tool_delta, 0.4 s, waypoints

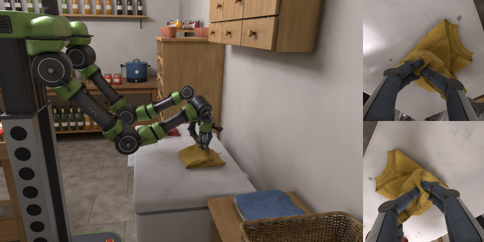R 119 526 1157, -4 100 5, -57 2 -82, 0, tips 0 -12 145, 12 3 148, -12 6 147. L 92 525 1278, -2 100 -6, 82 -2 -57, 0, tips 0 3 143, 12 -9 148, -12 -11 142. Base. Camera 1484, 0 32 95, 100 -1 0

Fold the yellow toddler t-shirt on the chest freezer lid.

R521481536491492501500t500529484i500475486m500477488 L522517537508491499500t500477486i500528486m500506498 B500500500
